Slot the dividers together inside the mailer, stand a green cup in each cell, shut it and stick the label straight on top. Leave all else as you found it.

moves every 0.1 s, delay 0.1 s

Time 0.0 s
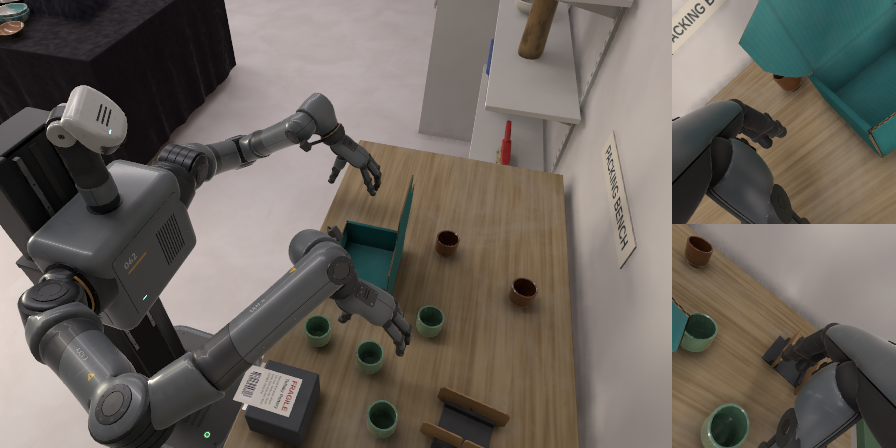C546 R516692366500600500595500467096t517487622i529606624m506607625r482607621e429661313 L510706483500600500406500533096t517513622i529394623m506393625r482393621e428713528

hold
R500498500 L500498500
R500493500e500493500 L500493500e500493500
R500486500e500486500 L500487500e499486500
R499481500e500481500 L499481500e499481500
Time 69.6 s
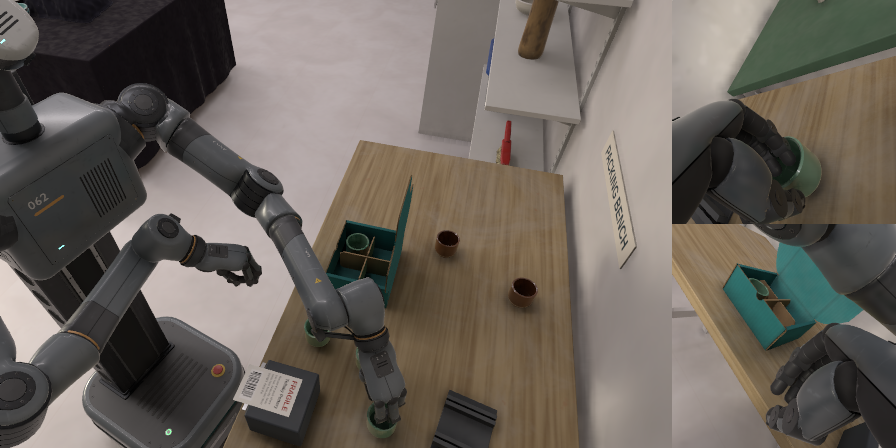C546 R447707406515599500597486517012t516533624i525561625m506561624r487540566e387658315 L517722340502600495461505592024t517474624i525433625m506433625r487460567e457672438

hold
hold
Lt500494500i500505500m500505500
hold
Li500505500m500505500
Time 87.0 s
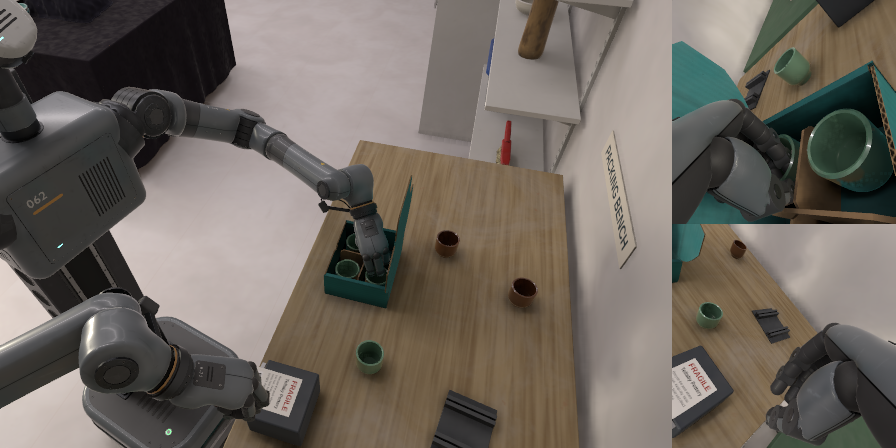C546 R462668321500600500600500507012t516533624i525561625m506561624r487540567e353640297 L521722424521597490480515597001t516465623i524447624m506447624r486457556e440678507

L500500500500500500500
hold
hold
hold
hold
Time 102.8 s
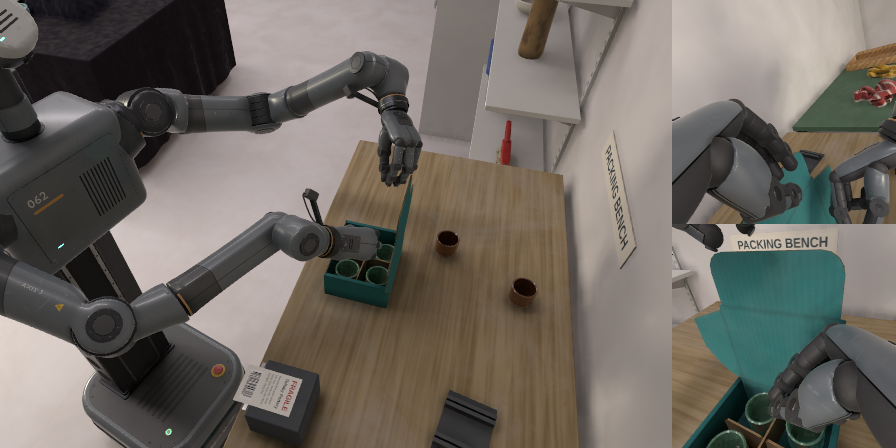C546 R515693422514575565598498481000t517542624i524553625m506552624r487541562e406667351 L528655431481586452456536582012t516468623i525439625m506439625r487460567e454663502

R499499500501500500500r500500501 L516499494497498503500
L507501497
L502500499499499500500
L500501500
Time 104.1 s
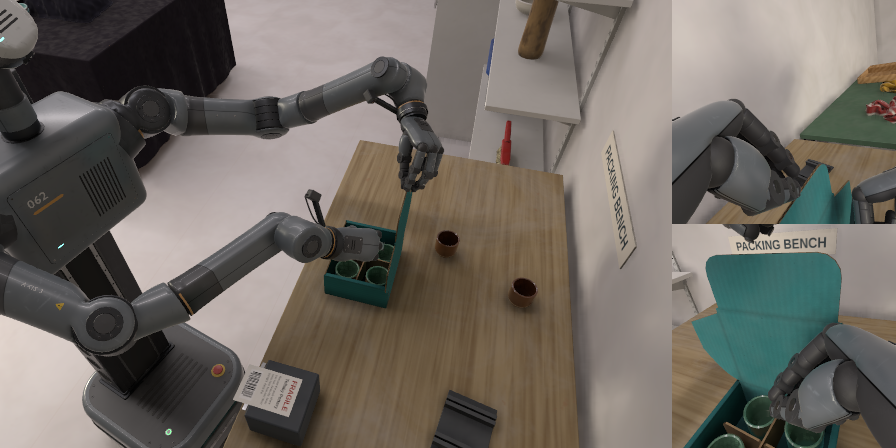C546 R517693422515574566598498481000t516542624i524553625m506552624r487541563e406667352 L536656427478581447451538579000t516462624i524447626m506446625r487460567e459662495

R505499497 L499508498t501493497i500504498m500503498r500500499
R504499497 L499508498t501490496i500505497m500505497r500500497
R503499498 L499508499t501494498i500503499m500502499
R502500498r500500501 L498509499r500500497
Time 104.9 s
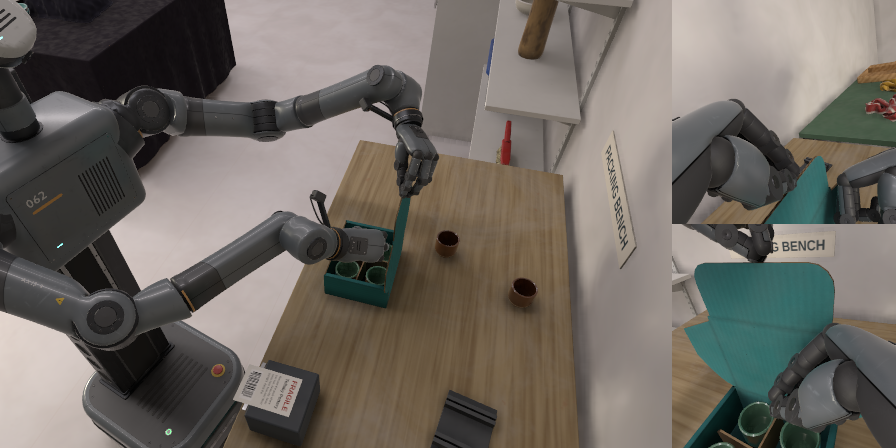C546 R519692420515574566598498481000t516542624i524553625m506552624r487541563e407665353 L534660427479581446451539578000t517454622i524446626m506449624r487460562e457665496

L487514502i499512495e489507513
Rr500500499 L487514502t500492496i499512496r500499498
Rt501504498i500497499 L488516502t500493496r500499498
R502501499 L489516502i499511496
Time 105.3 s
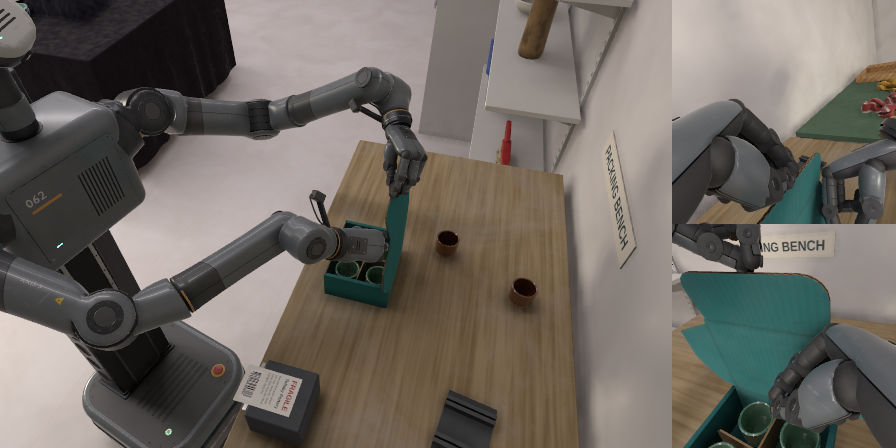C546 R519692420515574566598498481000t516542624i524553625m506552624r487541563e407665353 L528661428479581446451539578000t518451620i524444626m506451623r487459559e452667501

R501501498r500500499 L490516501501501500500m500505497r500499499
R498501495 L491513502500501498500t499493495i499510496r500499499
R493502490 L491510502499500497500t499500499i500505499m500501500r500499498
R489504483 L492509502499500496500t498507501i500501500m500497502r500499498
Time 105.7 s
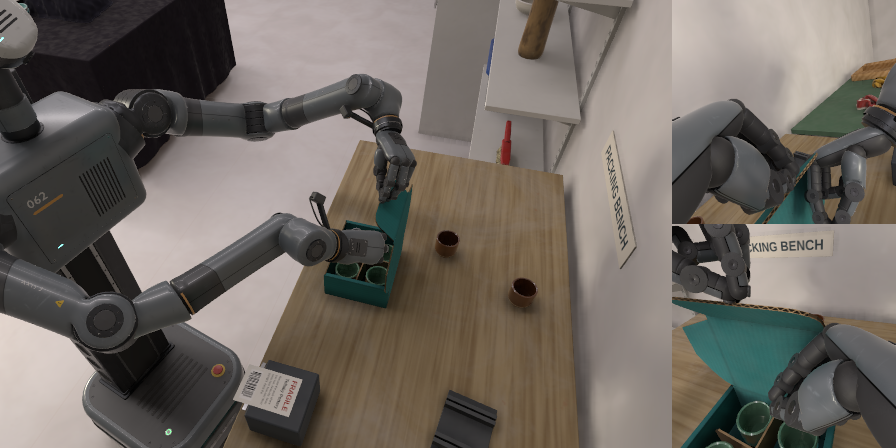C546 R519692419515574566598498480000t517542623i524553625m506552624r487541562e406665352 L523666429479582446452540579000t518453620i524445625m506452623r487458557e448671505

R485504473 L493508501498500494500r500500501
R483503465e483506467 L494510501498500492500i500501500r500501503
R484501460 L494513501497500490500r500501504
R486499457 L495516501497500488500t499501500i500503499m500499500r500501504
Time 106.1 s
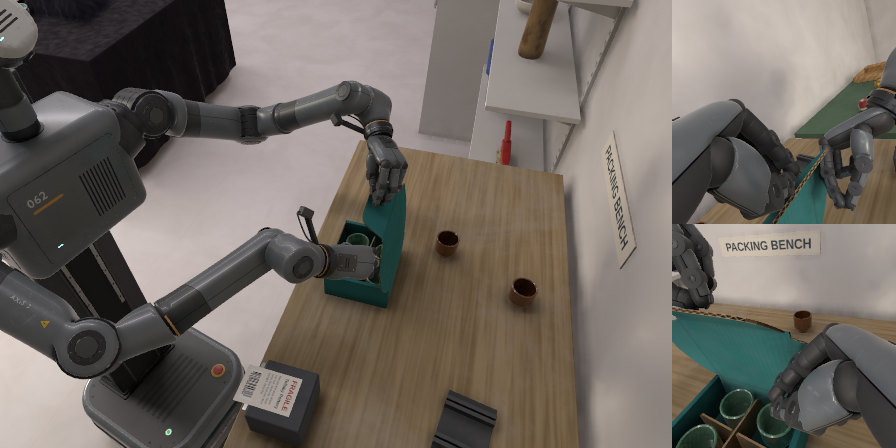C546 R512693409515574565598497480000t517542623i524553625m506552624r487541561e401669341 L521669430487582444456546577000t517456620i524445626m506451624r487458557e443676507

R492497458501500501500 L497520500496501486500t500494497i499507497m500503498r500500502
R501496461501500502500 L500521500496501486500t500489495i499508496m500506496r500500499
R513496466502501504500 L502522499496500487500t499497499i500503499m500502499r500499497
R523497472503503505500 L504522499496500488500t499505502i500499501m500498502
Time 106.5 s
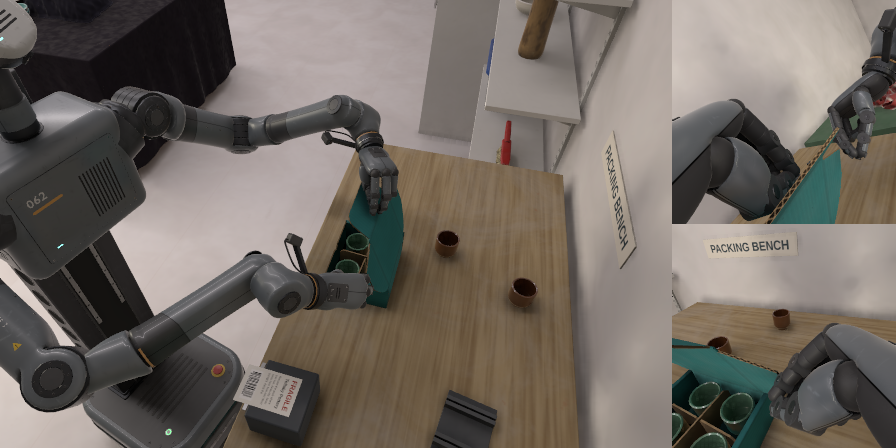C546 R510692389514574566598499480000t517542623i524553625m506552624r487541561e395667330 L520678430504579439468559574000t517455619i524447625m506451623r487458559e434685506

R528498479504504506500 L503520500497499491500
R527499484504503506500t500504499 L500516503497498495500m500498501r500500501
R520498490503502504500 L493510509498497501500r500501502
R512499494501502502500 L489506515499495507500t500498499i500503499m500501499r500501503
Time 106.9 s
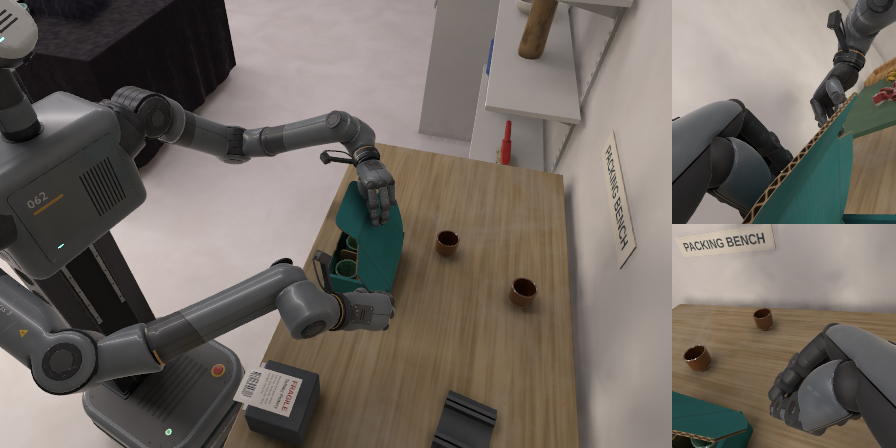C546 R520691381511571570597508476000t516542623i524553625m506552624r487541561e402661335 L521685430514575436473565571000t516459620i524446626m506449625r487458558e431689504

R505499497 L490502524500492511500t500491496i499507497m500505497
Rt501504499 L494500532501491515500t501487495i499510496m500507496r500500499
L502500537501492516500t501492497i499506497m500505497r500499497
L510500540501492517500t500501501i500501500m500501500
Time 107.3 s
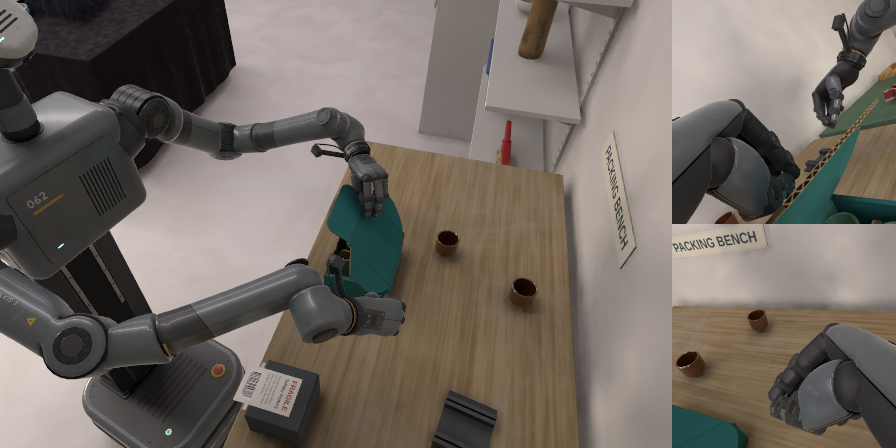C546 R523691379511570571596510475000t516542623i524553625m506552624r487541561e404659338 L518686440509577437456560567000t516456619i524449625m506450624r487459560e424689510

L515501541501491517500t500504501i500499500m500499500r500499498
L517502539501491516500r500500501
L520503534501491516500i500501500r500501502
L523504530501491516500i500501500r500501503
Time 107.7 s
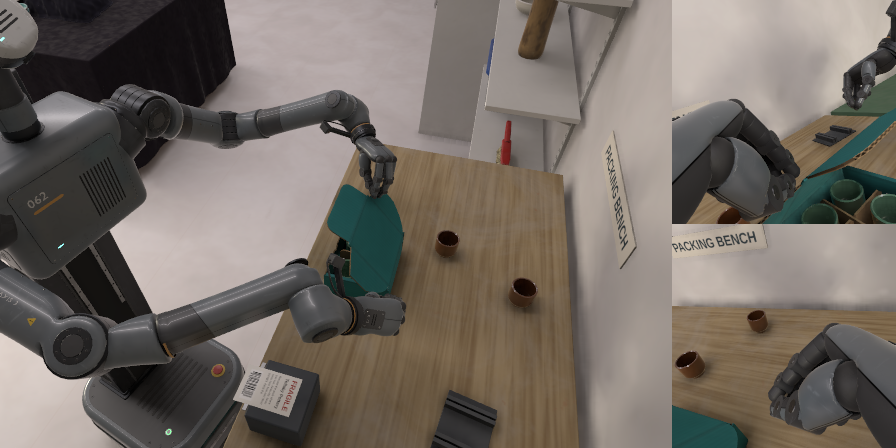C546 R523691379511570570596510474000t516542623i524553625m506552624r487541561e404659338 L523687458497579438435545561000t516458620i524447625m506449624r486458557e426683515

R500500500 L525506526501491516500t500496498i500505498m500504498e520480502
L527507522502491516500t501489496i499511496m500507497r500500501
L527506520502491516500t501491497i499506498m500506498r500499497
L527506517501490516500t500500501i500504499m500501500r500499497
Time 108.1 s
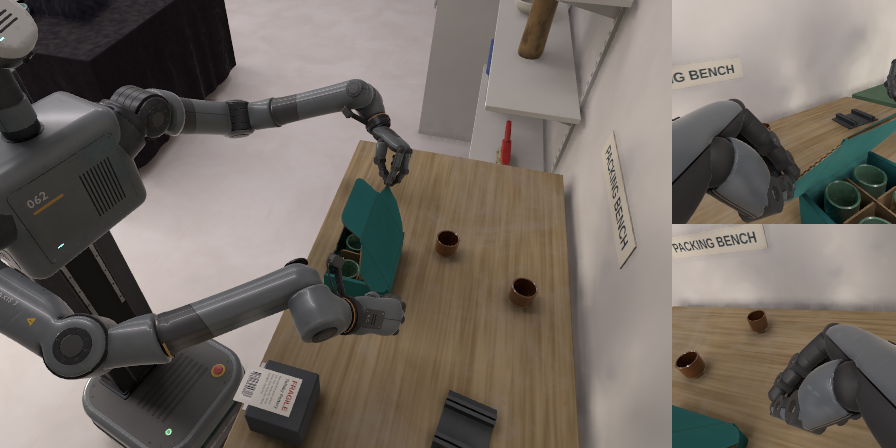C546 R523691379511570570596510474000t516542623i524553625m506552624r487541561e404659338 L533689469485577438419526552000t516458619i524449625m506450624r487458560e435675515

L526504511501490516500t499509502i500497501m500498501r500502507
L523502505502492515500
L514500501502495508500
L505500500501498502500t500504501
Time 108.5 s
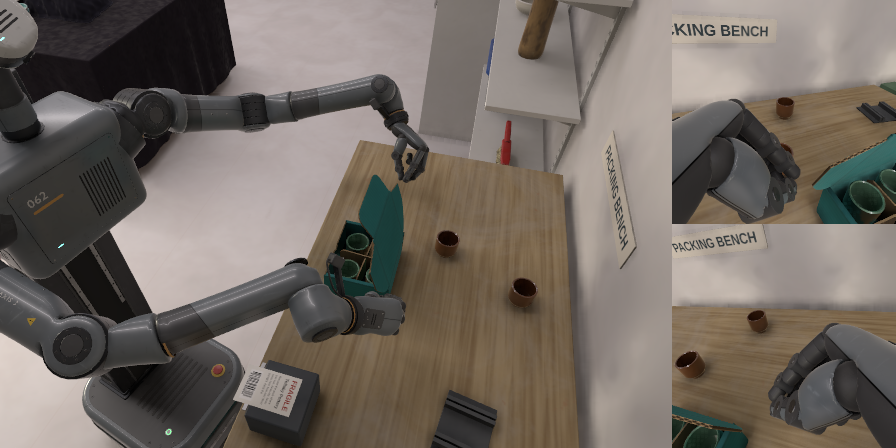C546 R523691379511570570596510474000t516542623i524553625m506552624r487541561e404659338 L544691474475573436409504541000t515463621i524448626m506449625r487460564e447667509

Lt501502501i500501499
hold
Lt501502501
Lt501497499i500503499m500503498
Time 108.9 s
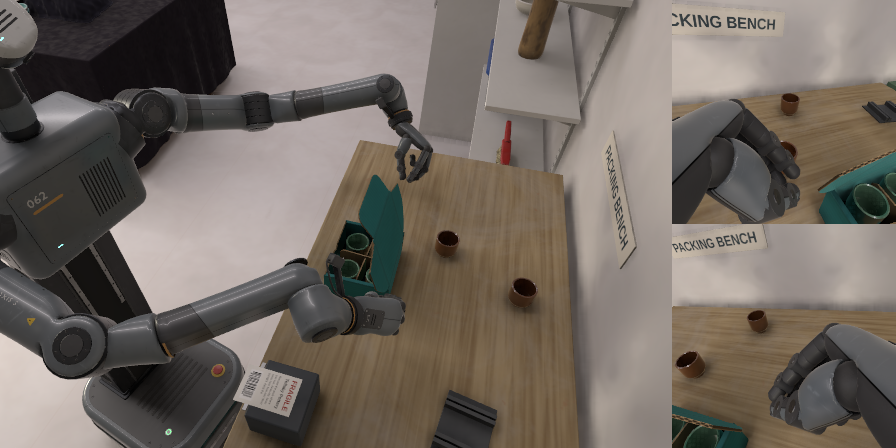C546 R523691379511570570596510474000t516542623i524553625m506552624r487541561e404659338 L546691474474573437408502539002t515467622i524448625m506448625r487460566e448666508

L505500498500498503500t502490497i499507498m500507497r500500497
L512500496500495508500t502484495i499509497m500508496
L514500495501495509500i499507497m500506497r500500497
L510500496501497507500t501493498i500504498m500502499r500500497
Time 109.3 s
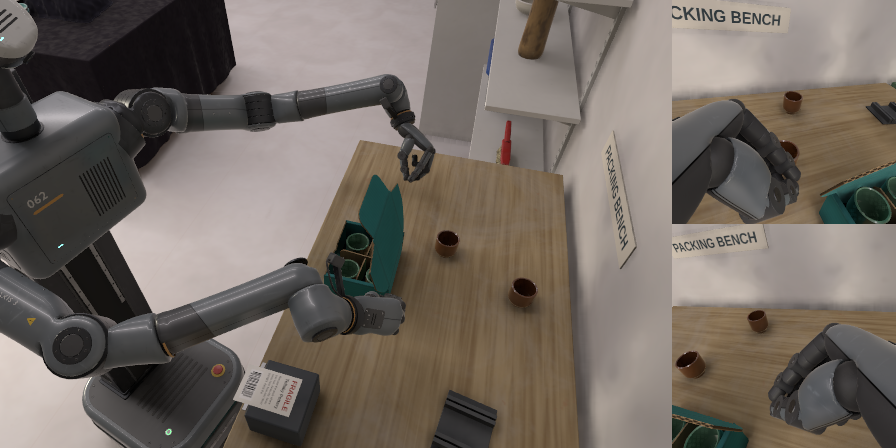C546 R523691380511570570596510474000t516542623i524553625m506552624r487541561e404659338 L548691473472571436407497536000t516462621i524452624m506453623r487460564e451664506

L505499498501498504500t501501501i500499500m500498501r500500497
Lt500504501i500498500m500497501r500500497
Lr500499498
hold
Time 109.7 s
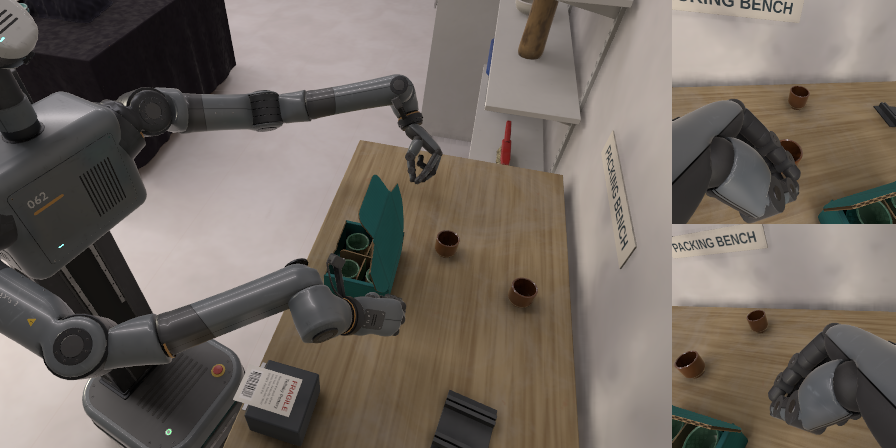C546 R523691379511570570596510474000t516542623i524553625m506552624r487541561e404659338 L551691472469570435406489533000t517463622i524450624m506452623r487460561e455661502

Ri500498500 Lt501494499i500504499m500503499r500499500
R499500500 L499497499500501499500t502487496i499507498m500506497r500499500
R496500501 L497493497499502497500t502486495i499507497m500506496r500499499
R492501503 L494486492499504495500t501493497i500505498m500503498r500499497
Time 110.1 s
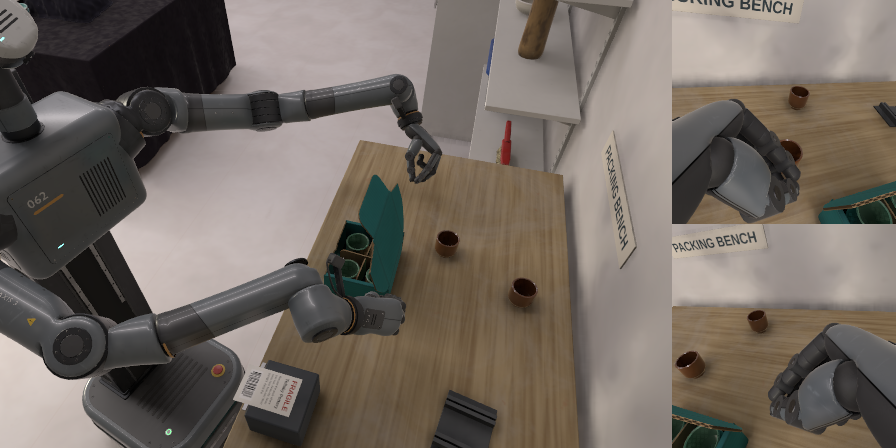C546 R523691379511570570596510474000t516542623i524553625m506552624r487541561e404659338 L551691472470570436406490533000t517462622i524451624m506453623r487459560e455661503

R488501504 L490478487499506493500t500501501i500500499m500499501
R486501504i500498499e490506487 L486472484499509490500t500504501i500499500m500497501r500499498
R485501504e489505486 L483469480499511488500t500504501m500498501r500500501
R487502504 L480469477498512488500r500501503
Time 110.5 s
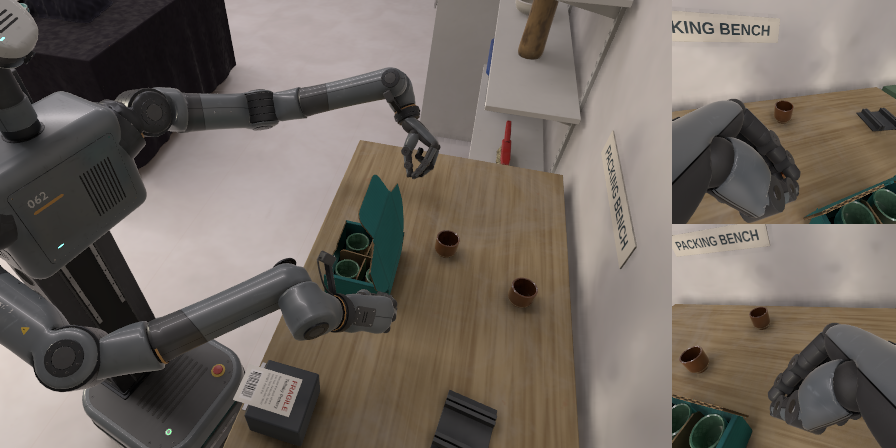C546 R518691381511570570596510474000t516542623i524553625m506552624r487541561e401662334 L547682467472573437409501542000t516463622i524450624m506452623r487458557e451663506

R492501503 L479471476498512488500t501498500i500502500m500501500
R496501502 L478473475498512487500t501490497i500505498m500504498
L477474473498512487500t502485495i499508497m500506497r500499499e492504506
R499500500500501500500 L476476472498512488500r500499498
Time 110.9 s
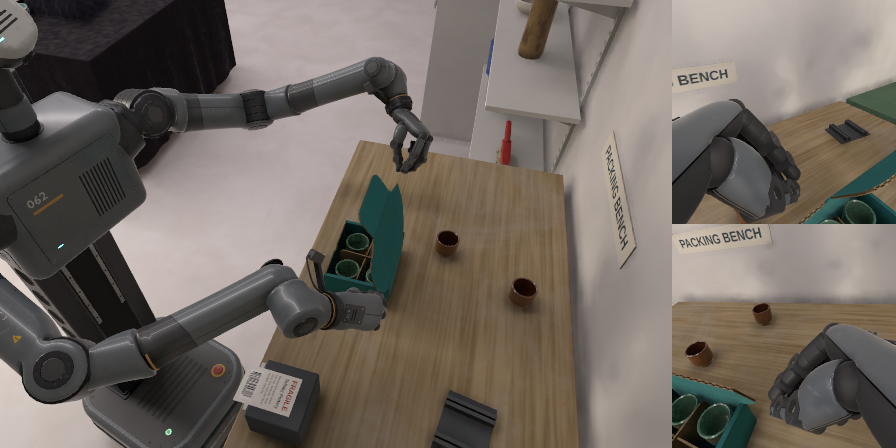C546 R515692382511570570596510474000t516542623i524553625m506552624r487541561e398664331 L538669457476577441420519557000t517463622i524451624m506452623r487459560e447666510

L474478472499512488500t501497499i500502499m500501500r500499497
L473483471498512487500t500504501i500499500m500497501
Ri500497499 L473487470498512487500r500500499
L475493472498511489500m500498501r500501502
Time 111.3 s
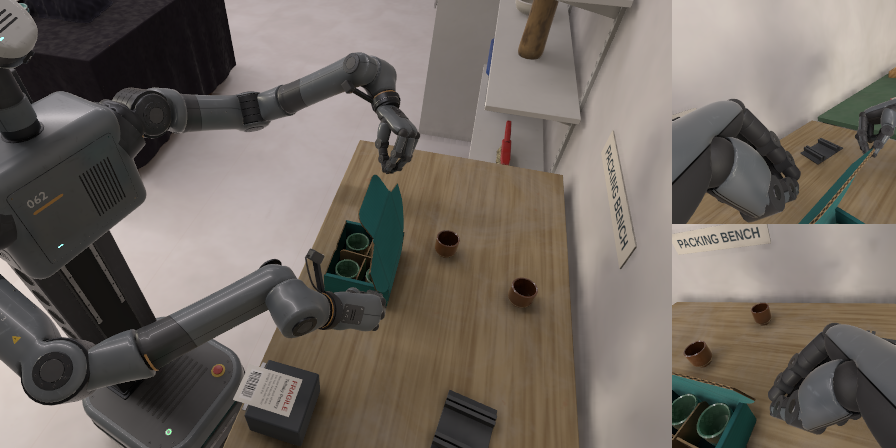C546 R514692382512570570596510474000t516542623i524553625m506552624r487541561e398664331 L526660445481580443436534569000t517462622i524451624m506453623r486458557e444668511

L478497475499510490500t501497500i500502500m500501500r500501503
L483501481499508493500t501490497i500505498m500505498
L488502488499505495500t502485495i499508497m500507496r500499500
L494502494t501491497i500505498m500503498r500499498
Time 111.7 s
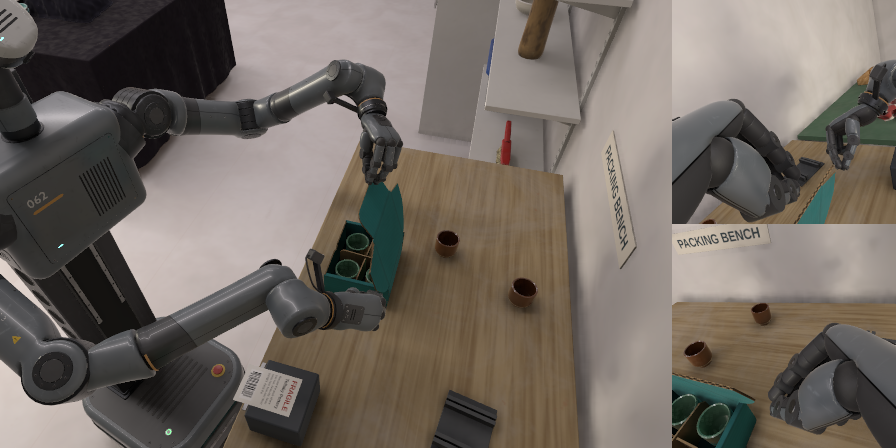C546 R514692382512570570596510474000t516542623i524553625m506552624r487541561e398664331 L517659434485582444453544577000t517462622i524451624m506452623r487459559e443673510

L498500498500501499500t501500500i500501500m500499501
Lt500504500i500499500m500497501
L500500500t500503501m500498501r500500501
Lr500501502
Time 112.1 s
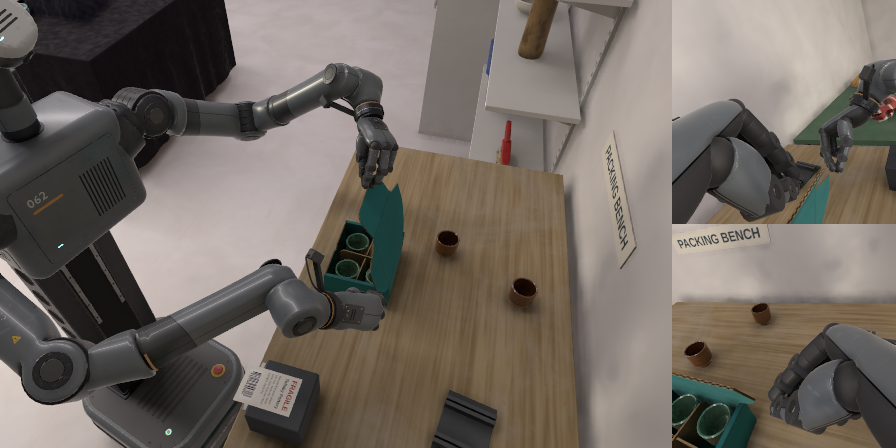C546 R514692383512570570596510474000t516542623i524553625m506552624r487541561e398664331 L515659433486582444456545578000t517463622i524451624m506452623r487458557e442674509

L500501500t501497499i500502499m500501499r500501503
L500502500499500499500t502489497i500506498m500504498
L499505499499500498500t502485495i499508497m500506497r500500499
L499507498499500496500t501491497i500505498m500503498r500499497
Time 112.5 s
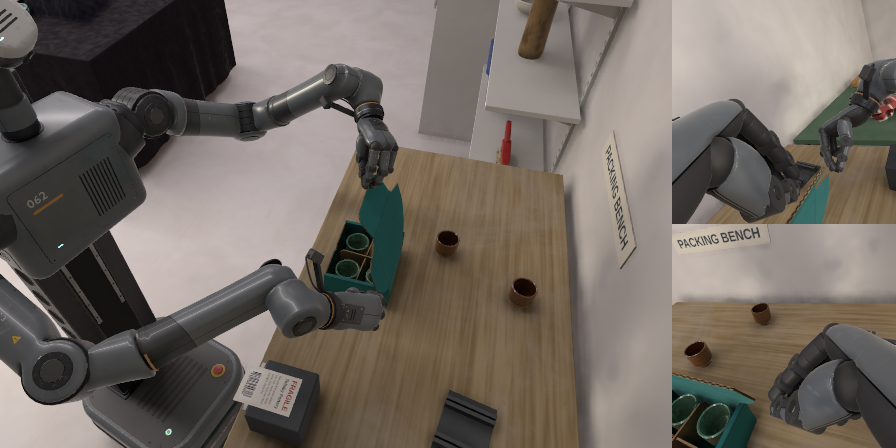C546 R514692382512570570596510474000t516542623i524553625m506552624r487541561e398664331 L515660433486582444456546577000t517463622i524451624m506452623r487459560e442674509

L499509498499500495500t500501500i500501500m500499501
L499510498498500495500t500504500i500499500m500497501r500499498
L498510499498500495500m500498501r500500501
L497510500499500496500t500501501r500501502
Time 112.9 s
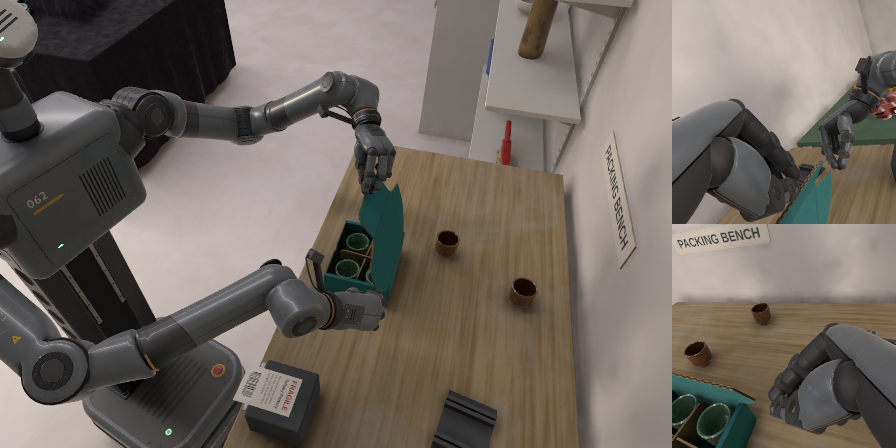C546 R514692382512570570596510474000t516542623i524553625m506552624r487541561e398664331 L515663432492581442459550576000t517463622i524450624m506452623r486458557e439677509

L496509500499500497500t501493499i500504499m500503499r500501503
L496509500499500498500t502486496i499507497m500506497r500500501
L495508501500500498500t502486495i499508497m500506497r500499499
L494509502t501496498i500503498m500501499r500499497
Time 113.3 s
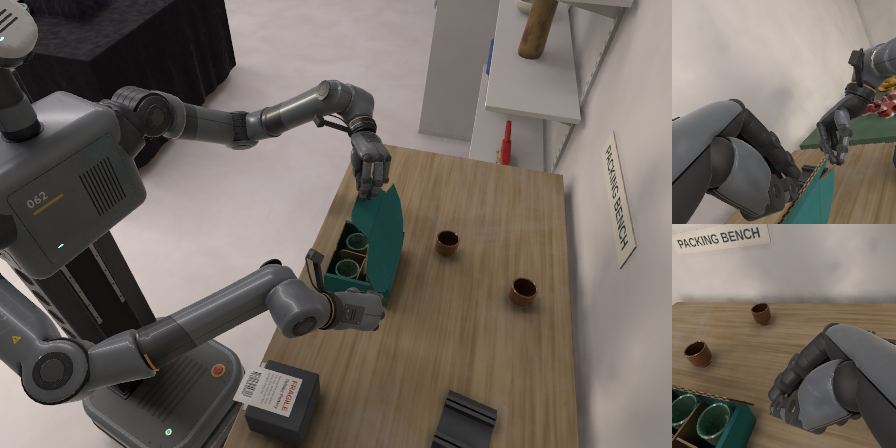C546 R514692382512570570596510474000t516542623i524553625m506552624r487541561e398664331 L514667432496580441462553575000t517461622i524451624m506453623r487458560e436681509

L493509502499500498500t500504501i500499500m500497501
L493509502499500497500r500500499
L494509502499500496500m500499501r500501502
L495510501499500495500r500501503
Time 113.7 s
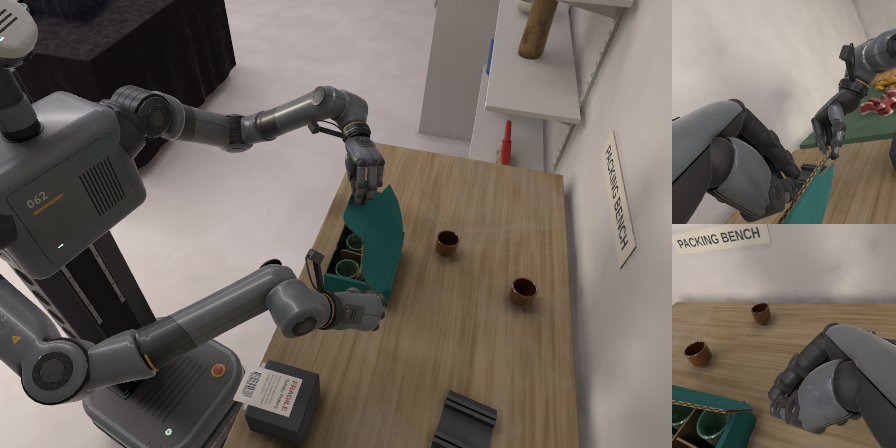C546 R514692382512570570596510474000t516542623i524553625m506552624r487541561e398664331 L511671433499580440463555575000t517463622i524450624m506451623r486457557e431684510

L495510501498500494500t501494498i500504498m500503498r500501503
L496511501497500492500t502487496i499508497m500506497r500500501
L498512500497501490500t502487495r500499498
L499514499497501489500t501496499i500503499m500501500
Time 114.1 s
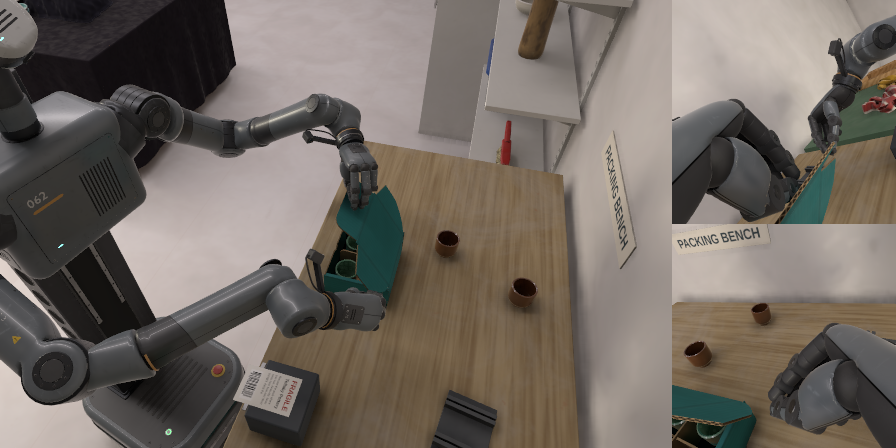C546 R514692382512570570596510474000t516542623i524553625m506552624r487541561e398664331 L510675433507578438469561573000t517461622i524451623m506452623r487459560e426688509

L502517498497500488500t500504501i500499500m500498501r500499497
L504519498496500488500r500500499
L507518497496500489500r500501501
L510517496497500490500t501499499i500502499m500501499r500501503
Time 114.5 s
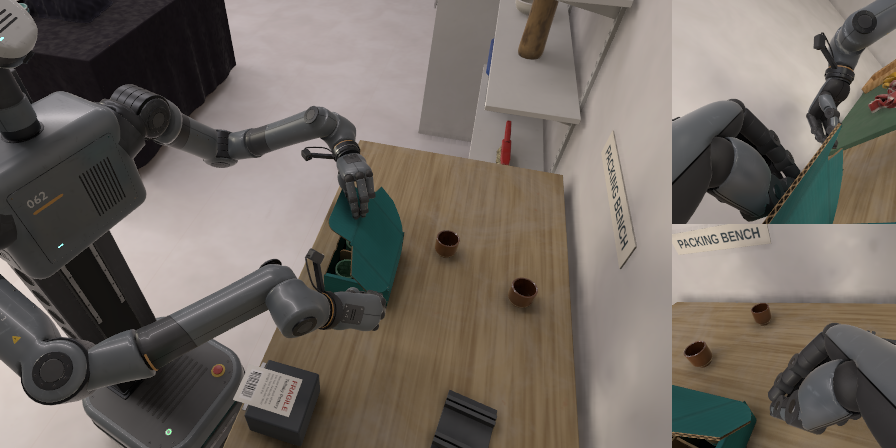C546 R514692382512570570596510474000t516542623i524553625m506552624r487541561e398664331 L512683433521571433482570569000t517462622i524449624m506451624r486457557e420695504

L510515497498500493500t502491497i499506498m500504498
L506512500499499497500t502487496i499508497m500506497r500499500
L498507504499497502500t501491497i500506498m500504498r500499497
L488504508499495508500t501500500i500502499m500499500
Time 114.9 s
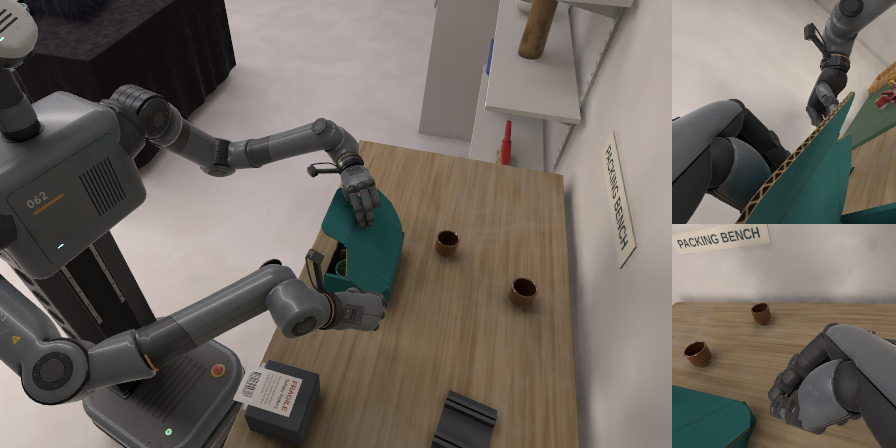C546 R514692382512570570596510474000t516542623i524553625m506552624r487541561e398664331 L515688432527567431488573567000t517461621i524451624m506453623r487458559e420697501

L482501514500494513500t500504501i500499500m500498501
L481500520501493516500m500498501r500501501
L487499526501492517500r500501503e483491521
L496500531500492517500t501499499i500503499m500501499r500501504e490489519
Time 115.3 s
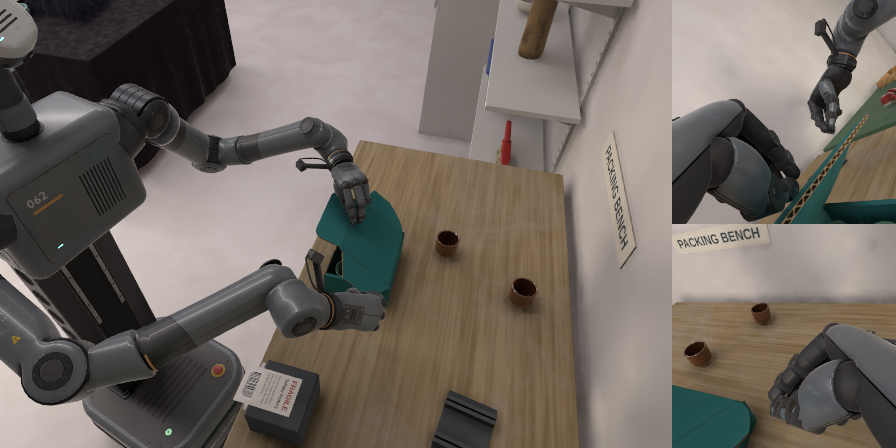C546 R514692382512570570596510474000t516542623i524553625m506552624r487541561e398664331 L509689438521572434469569565000t517462622i524449624m506451623r486458557e412697507

L505500535500492517500t501492498i499507498m500504498r500500502
L511500537501493517500t502488496i499509497m500506497r500500499
L515500538501493517500t501493498i499506498m500504498r500499497
L517501536501492517500t500501500i500502499m500499500
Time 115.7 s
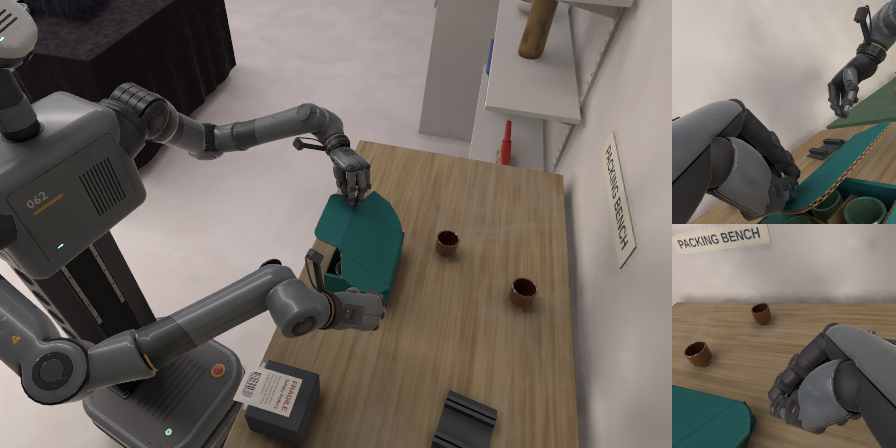C546 R514692382512570570596510474000t516542623i524553625m506552624r487541561e398664331 L509689452510577436446558561000t517460621i524450624m506453623r487458560e410691514

L519502532501492517500t500505501i500500499m500498501r500499498
L523502528501492516500i500500499r500500501
L527502524501492516500i500500501r500501502
L529503522501492517500t500497499i500502500m500501499r500501503
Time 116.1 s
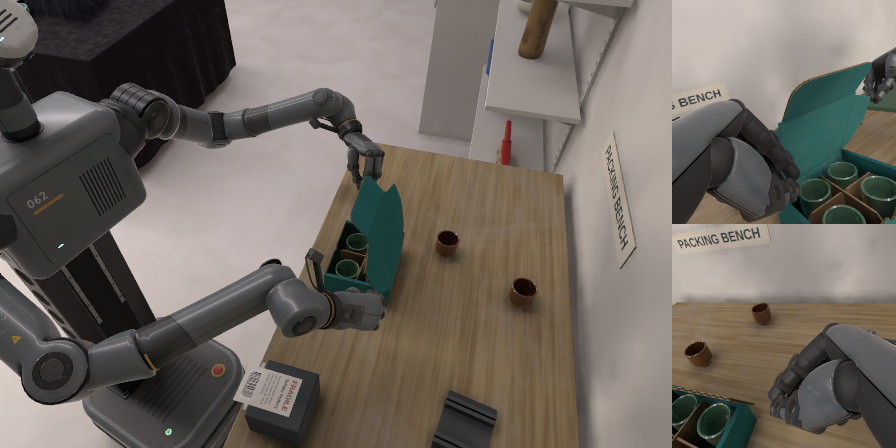C546 R514692383512570570596510474000t516542623i524553625m506552624r487541561e398664331 L517690466497578437426540554000t517463622i524450624m506451623r486457557e417685518

L529504520501493517500t501493499i500504499m500502499
L530503517501492516500t501493498i500505497m500503498
L529502512502492516500t501497499i500501499m500501500r500499498
L527502507502492517500t500501500i500498500m500498501r500500498
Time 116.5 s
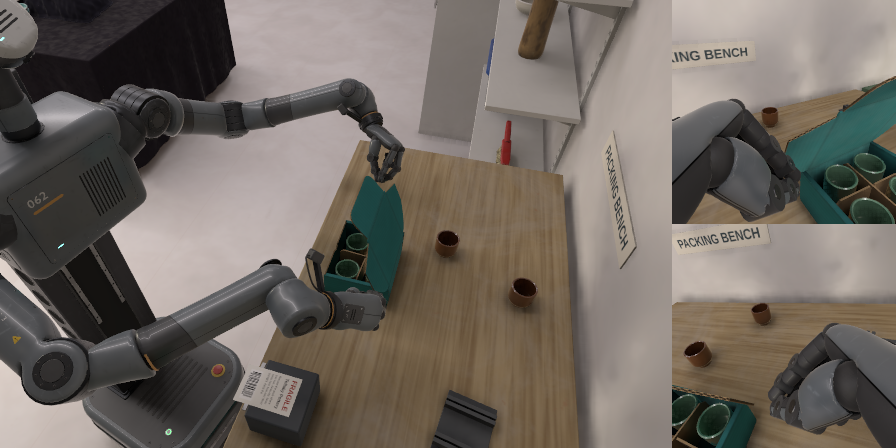C546 R514692383512570570596510473000t516542623i524553625m506552624r487541561e398664331 L530692475484576437413519545000t517463622i524453624m506452623r487458560e431677517

L524501501501492516500i500497500m500498501r500501500
L521500496501493513500r500501502
L516500496501495510500
L510500497501497506500
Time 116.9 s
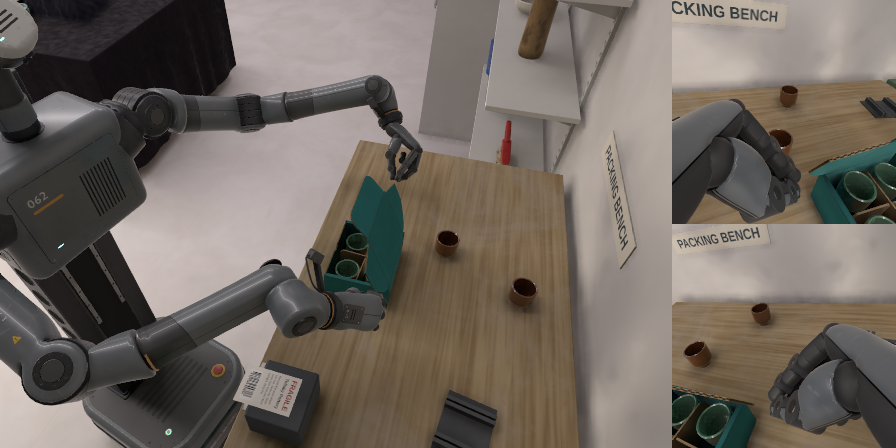C546 R514692382512570570596510473000t516542623i524553625m506552624r487541561e398664331 L540692476472571435407496536000t516465623i523453624m506451623r487459559e443669512

L504499498501498503500r500500501
Lt501498500i500498500
hold
L500500500
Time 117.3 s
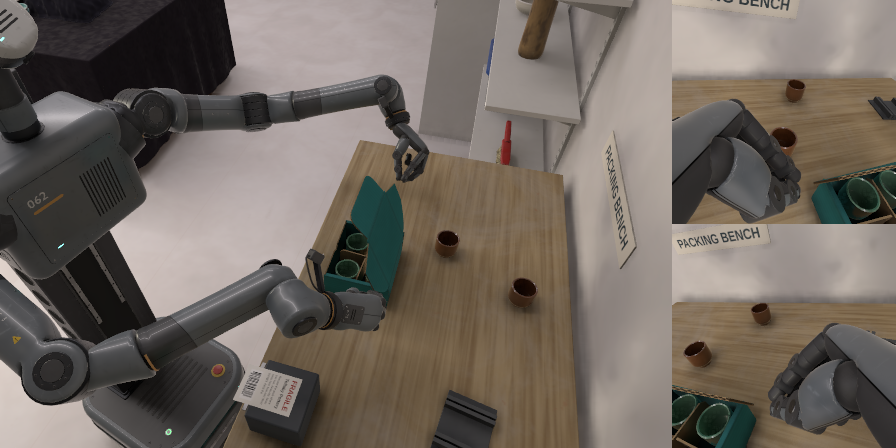C546 R514692382512570570596510474000t516542623i524553625m506552624r487541561e398664331 L543692475470570435406490533000t516465623i523453624m506451623r487459561e447667509

hold
R498502501 L500497499500501499500
R495505504500501498500 L500491498500502497500
R489512510500503496500 L502480494499505494500e504493500
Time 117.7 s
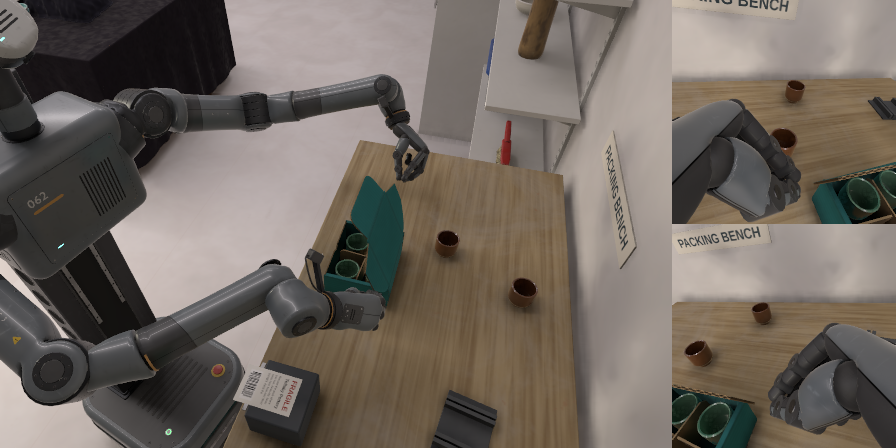C546 R514692383512570570596510473000t516542623i524553625m506552624r487541561e397664331 L543691474470570436406491534000t516464623i523453624m506451623r487459561e447667509

R482519517500504494500 L503471489499509492500e508488497
R480523527500506491500 L505465481499511489500
R481525536500507490500 L508463474499512487500i500498500
R489521543500507489500 L509465468498513487500
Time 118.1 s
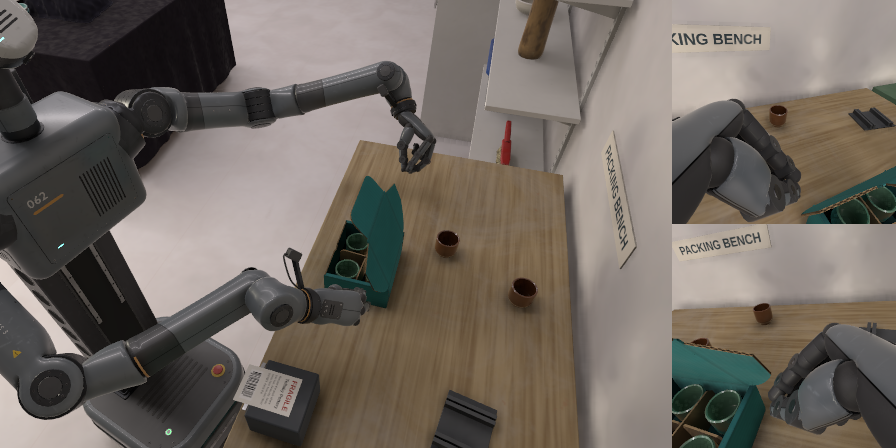C546 R506702394527568568594498465000t516542623i524553625m506552624r487541561e388680333 L546677467472574439413507548000t516464623i523453624m506451623r487459561e452662506

R499518546500507489500 L508469462498514486500
R510511545500507490500 L505475458498514486500
R518505540500507491500e506514553 L501480455499513486500
R522500532500506493500e514499540 L495485453499513486500
